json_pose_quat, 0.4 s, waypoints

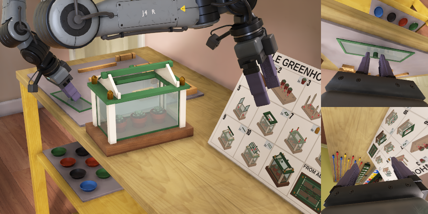R 406 -304 261, 32 -22 -92, 56 83 0, 94. L 5 303 31, 48 26 -84, -47 88 0, 28. Base. Camera -17 -1251 688, 18 89 -42, 98 -20 0
{"right": {"position": [0.406, -0.304, 0.261], "rotation": [0.187, 0.289, 0.937, -0.057], "gripper": 0.094}, "left": {"position": [0.005, 0.303, 0.031], "rotation": [0.275, -0.234, 0.930, 0.069], "gripper": 0.028}, "base": [0.000, 0.000, 0.000]}

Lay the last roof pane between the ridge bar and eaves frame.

{"left": {"position": [0.005, 0.304, 0.031], "rotation": [0.274, -0.234, 0.930, 0.070], "gripper": 0.000}}
